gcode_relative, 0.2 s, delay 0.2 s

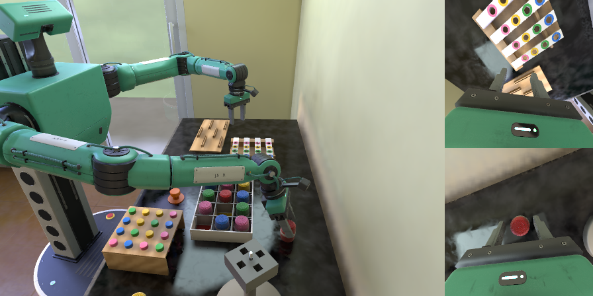R 880 -93 58, 41 0 -91, 0 -100 0, 63. L 605 393 149, 0 0 -100, -58 -82 0, 53. Base. Camera 873 -715 684, -25 82 -51, 96 28 -4

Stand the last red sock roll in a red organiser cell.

T1 G91 G1 X0.0 Y0.0 Z0.0 A0.0 B0.0 C0.0 S33.5
